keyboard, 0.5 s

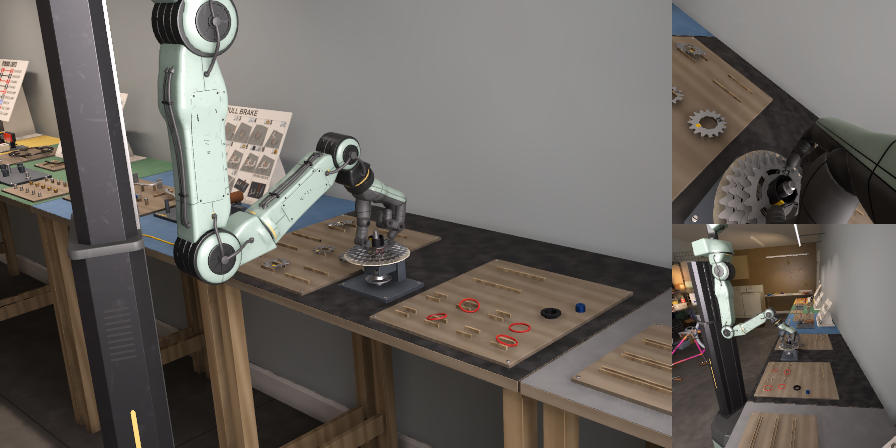R 49 595 1778, -1 100 1, 72 0 69, 36, tips 21 19 135, 20 94 136, 8 54 76, -14 52 68. Base. Camera 691, -2 29 96, 100 8 0

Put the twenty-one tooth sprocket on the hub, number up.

> z2 thumb -1 -8 4 index -2 8 6 middle 0 -1 11 ring 1 -4 11
